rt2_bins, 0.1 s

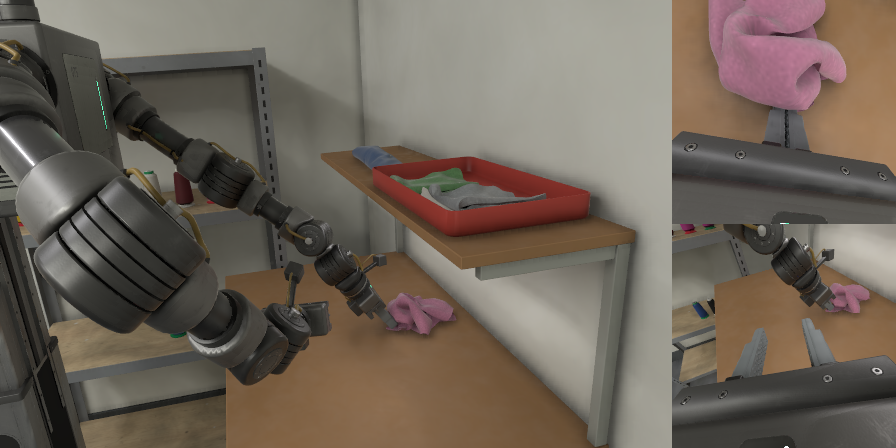R 458 -179 190, 33 90 -29, 94 -31 10, 43. L 685 24 17, 60 -1 -80, -1 -100 0, 2. Base. Camera 358 -959 592, 20 93 -30, 97 -23 -7

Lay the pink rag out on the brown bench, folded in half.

0 128 128 128 128 128 128 155 128 128 128 128 128 128 246 128 128 128
